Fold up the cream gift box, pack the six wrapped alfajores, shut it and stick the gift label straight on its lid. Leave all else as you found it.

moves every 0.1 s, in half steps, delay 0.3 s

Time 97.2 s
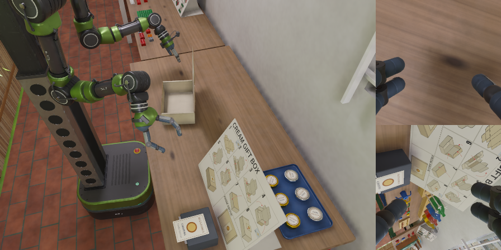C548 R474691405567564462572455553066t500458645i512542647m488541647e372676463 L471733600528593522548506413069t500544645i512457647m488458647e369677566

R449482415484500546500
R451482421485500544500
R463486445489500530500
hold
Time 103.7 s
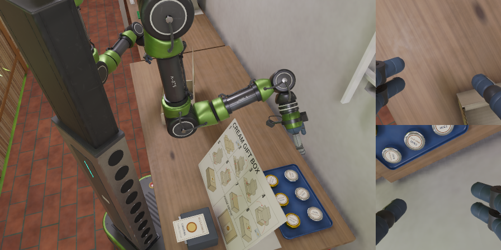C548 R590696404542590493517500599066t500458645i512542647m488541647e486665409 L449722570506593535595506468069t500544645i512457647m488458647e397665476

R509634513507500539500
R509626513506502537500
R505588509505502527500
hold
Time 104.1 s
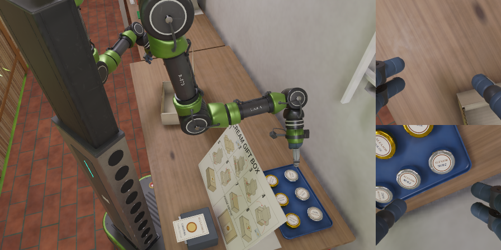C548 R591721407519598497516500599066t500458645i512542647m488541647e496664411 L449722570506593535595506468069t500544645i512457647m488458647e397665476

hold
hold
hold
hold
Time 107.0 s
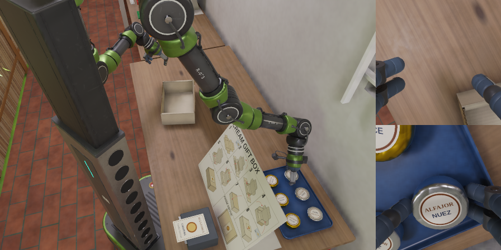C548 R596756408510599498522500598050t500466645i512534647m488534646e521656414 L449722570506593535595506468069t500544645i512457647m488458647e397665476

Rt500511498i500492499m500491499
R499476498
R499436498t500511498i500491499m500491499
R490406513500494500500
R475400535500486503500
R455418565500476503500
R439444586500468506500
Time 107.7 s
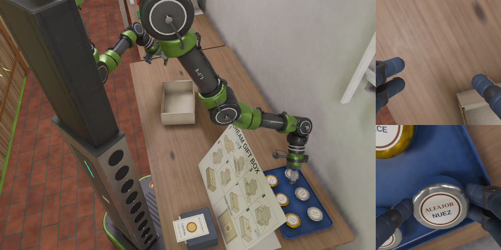C548 R597753408510599498522500598049t500467645i512533647m488534647e519658414 L449722570506593535595506468069t500544645i512457647m488458647e397665476

R425466600501462507500
R419476606501460507500
R416484605501458507500
R412490604500458506500
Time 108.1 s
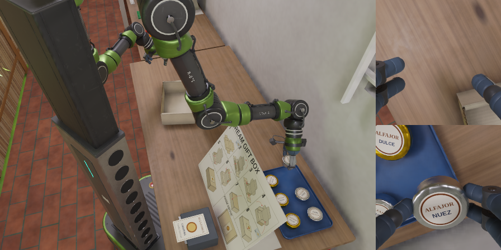C548 R591738417509600499510500600049t500467645i512533647m488534647e506662414 L449721570506593535595506468069t500544645i512457647m488458647e397665476

R408498599501458504500
R403504596503458503500
R395508587503456503500
R388510575504454502500
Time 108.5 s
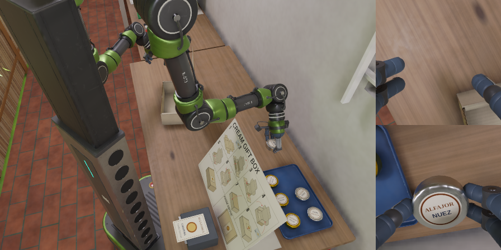C548 R577735436505600500485501599049t500467645i512533647m488534647e496664415 L449722570506593535595506468069t500544645i512457647m488458647e397665476

R381506557504454502500
R373502540507454502500
R371496521507454502500
R368490505508454503500
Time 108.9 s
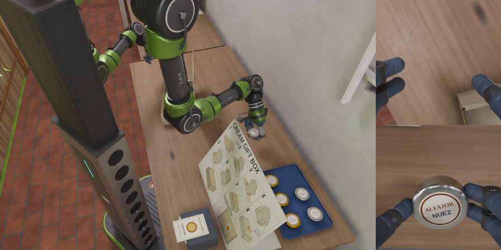C548 R560736452504600502460500592049t500467645i512533647m488534647e486665412 L449722570506593535595506468069t500544645i512457647m488458647e397665476

R366484496508454503500
R366480494510454505500
R369478494510454505500
R368478497511454507500
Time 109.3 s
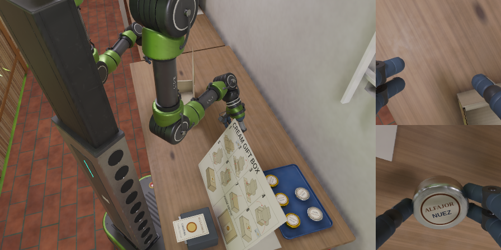C548 R535735458502600506434497575049t500467645i512533647m488534647e474664395 L449722570506593535595506468069t500544645i512457647m488458647e397665476

R371480503511454507500
R372484507509454508500
R375484517506454508500
R374484528505454509500
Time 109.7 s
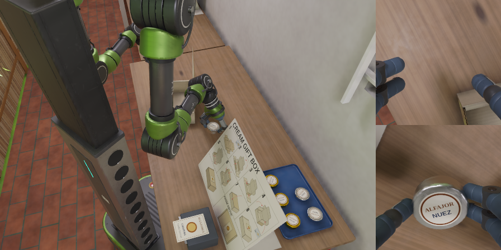C548 R515732458498599510418493557049t500467645i512533647m488534647e473661382 L449722570506593535595506468069t500544645i512457647m488458647e397665476

R379484543504454507500
R382488556502454506500
R394490572503454503500
R408492589503454500500
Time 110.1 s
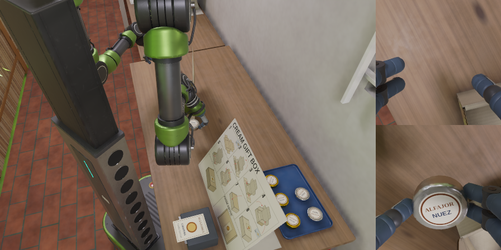C548 R493729461492599513406488532049t500467645i512533647m488534647e483659374 L449721570506593535595506468069t500544645i512457647m488458647e397665476

R432496608504454499500
R456498621505456496500
R481500629505456493500
R499500632505458490500
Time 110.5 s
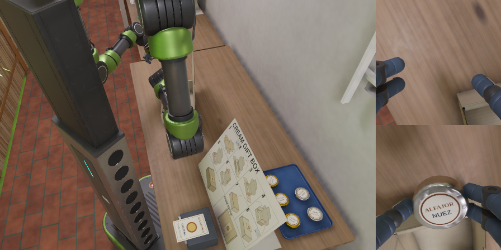C548 R475727473487599511401487505049t500467645i512533647m488534647e489662385 L449722570506593535595506468069t500544645i512457647m488458647e397665476

R511502633505460490500
R516504633505460490500
R518504632505458490500
R518502632504458489500
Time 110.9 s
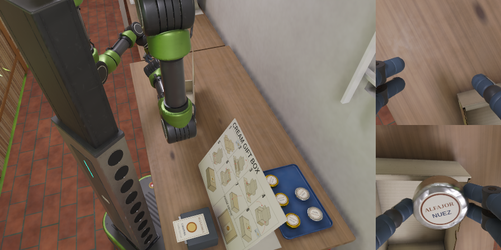C548 R470727498488599510404491475049t500467645i512533647m488534647e482665407 L449722570506593535595506468069t500544645i512457647m488458647e397665476

R516500633503456492500
R516498633503456492500
R514498609503464495500
R508496564505478496500
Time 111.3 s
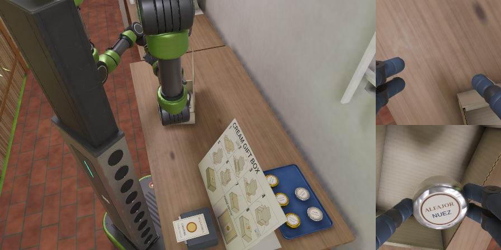C548 R473728518491599508411496455049t500467645i512533647m488534647e479664421 L449722570506593535595506468069t500544645i512457647m488458647e397665476

R504498523
hold
hold
hold
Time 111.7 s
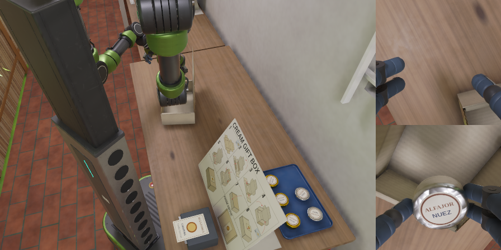C548 R476728538493599507423499436049t500467645i512533647m488534647e478660438 L449722570506593535595506468069t500544645i512457647m488458647e397665476

hold
hold
R500500497
hold
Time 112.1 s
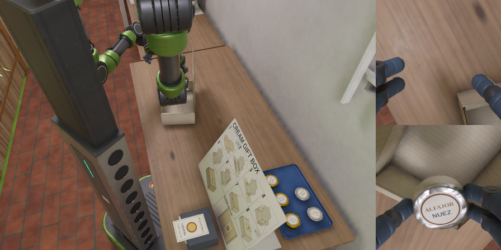C548 R476728539493599509424500435049t500467645i512533647m488534647e478660438 L449722570506593535595506468069t500544645i512457647m488458647e397665475

hold
hold
R500532497
R502566499
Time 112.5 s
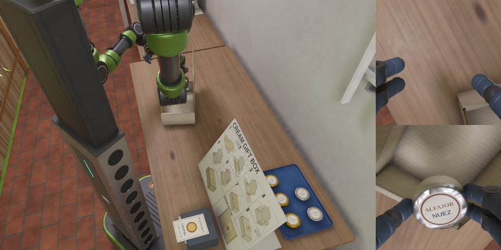C548 R476729539493599509424500435049t500467645i512533647m488534647e478660438 L449722570506593535595506468069t500544645i512457647m488458647e397665476

R502592499497500500500
R502596499
R502592499
R502584496
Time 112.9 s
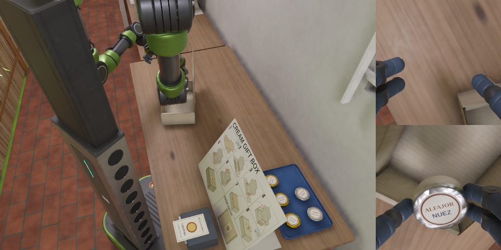C548 R476733538493599508424500435049t500467645i512533647m488534647e478660439 L449722570506593535595506468069t500544645i512457647m488458647e397665476

R502566496
R499546496
R500524497
hold
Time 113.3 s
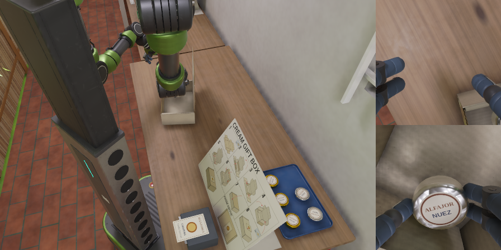C548 R476750539493600507424499435049t500467645i512533647m488534647e477657446 L449722570506593535595506468069t500544645i512457647m488458647e397665476

hold
hold
hold
hold
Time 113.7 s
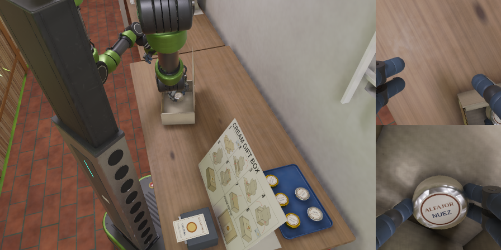C548 R476756538493600507424499435049t500467645i512533647m488534647e476655450 L449722570506593535595506468069t500544645i512457647m488458647e397665476

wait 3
Rt500505499i500495499m500495499
R500496497t500501500i500499500m500499500
Rt500499500i500502500m500502500
Rt500498500i500503500m500503500
Rt500496500i500504500m500504500
Rt500492500i500507500m500507500
Rm500505500
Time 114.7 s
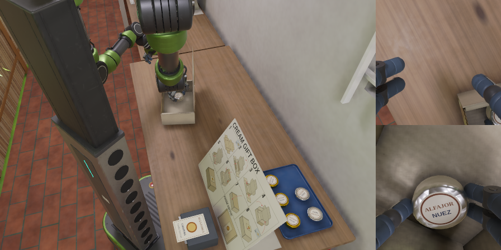C548 R476756538493600507424500435052t500466645i512535647m488535647e477655450 L449722570506593535595506468069t500544645i512457647m488458647e397665476

hold
Ri500501500
hold
hold
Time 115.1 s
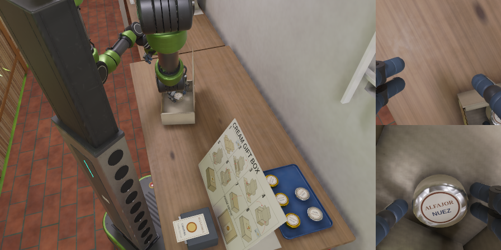C548 R476756538493600507424500435065t500459645i512541647m488541647e477655450 L449722570506593535595506468069t500544645i512457647m488458647e397665476

hold
R500472500
R500428500
R500390497
R500370494
R498382476500506503500
R493412440500518506500
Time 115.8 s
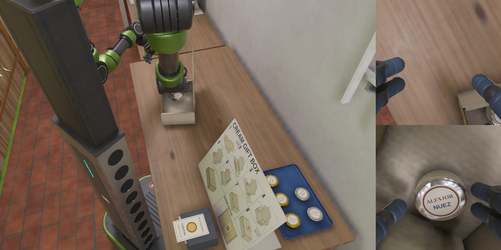C548 R477752539493599507424500436066t500458645i512541647m488541647e477657447 L449722570506593535595506468069t500544645i512457647m488458647e397665476

R489452404497530508500
R487480380496538511500
R485496368496542514500
R483500362496544514500
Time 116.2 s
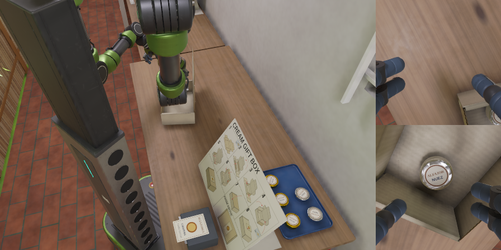C548 R476732535492599508421499438066t500458645i512541647m488541647e478661436 L449722570506593535595506468069t500544645i512457647m488458647e397665476

R483500362496544514500
R483498362496544514500
R487498364496544514500
R492496365495544515500
